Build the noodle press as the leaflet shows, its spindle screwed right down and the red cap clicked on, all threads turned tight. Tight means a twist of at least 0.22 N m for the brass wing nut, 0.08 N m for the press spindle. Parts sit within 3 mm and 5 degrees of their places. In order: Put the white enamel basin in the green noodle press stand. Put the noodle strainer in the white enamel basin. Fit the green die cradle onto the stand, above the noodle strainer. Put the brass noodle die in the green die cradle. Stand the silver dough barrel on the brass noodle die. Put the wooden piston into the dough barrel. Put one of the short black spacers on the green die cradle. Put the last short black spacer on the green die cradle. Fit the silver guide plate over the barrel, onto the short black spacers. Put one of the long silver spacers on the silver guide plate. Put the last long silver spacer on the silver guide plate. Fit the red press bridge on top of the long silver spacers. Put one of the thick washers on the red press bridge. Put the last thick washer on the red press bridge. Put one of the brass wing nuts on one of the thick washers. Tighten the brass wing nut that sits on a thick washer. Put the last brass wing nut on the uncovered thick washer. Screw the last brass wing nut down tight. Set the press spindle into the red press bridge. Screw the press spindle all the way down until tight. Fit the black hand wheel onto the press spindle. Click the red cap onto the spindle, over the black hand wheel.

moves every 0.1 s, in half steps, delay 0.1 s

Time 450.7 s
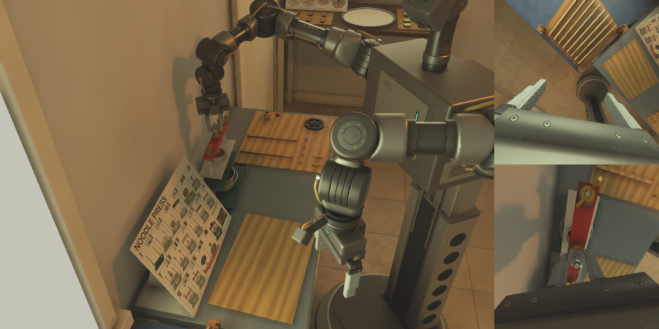C538 R467726591500600498600500502031e513640628 L538679394500600500469500595110e600603391

R500500500500614500500e501502502
R501500502500612500500e503494501
R501502502500614500500
R501502502500614500500e501500502
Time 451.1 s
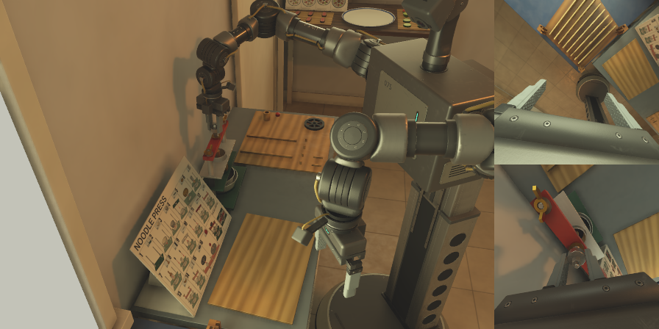C538 R467727591499600498572500430031e514641629 L538679394500600500469500595110e600603391

R501502502500614500500e500498500
R501502502500614500500
R501500502500612500500e497510499
R501500502500596500500
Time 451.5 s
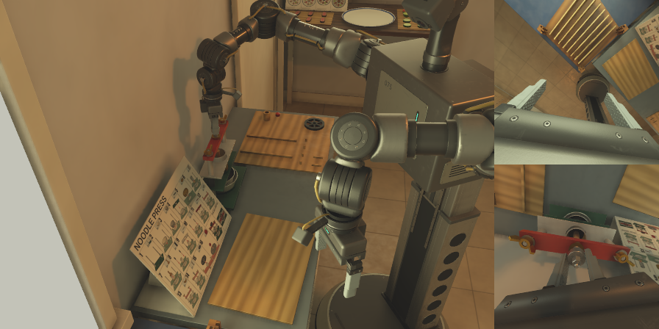C538 R467727591498600500502500400031e513642629 L538679394500600500469500595110e600603391

R501500502500576500500e500488496
R503500501500546500500
hold
hold
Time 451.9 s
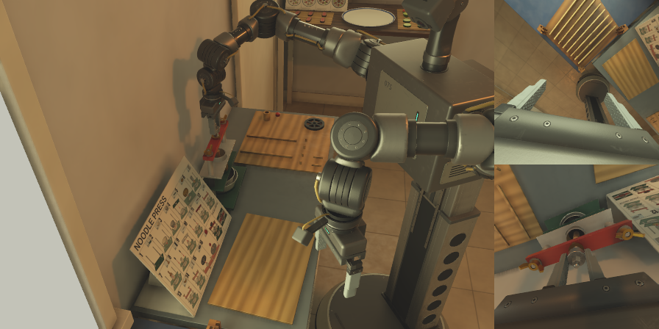C538 R467727591498600500466500406031e513640628 L538679394500600500469500595110e600603391

hold
hold
R503500501500500500511
hold
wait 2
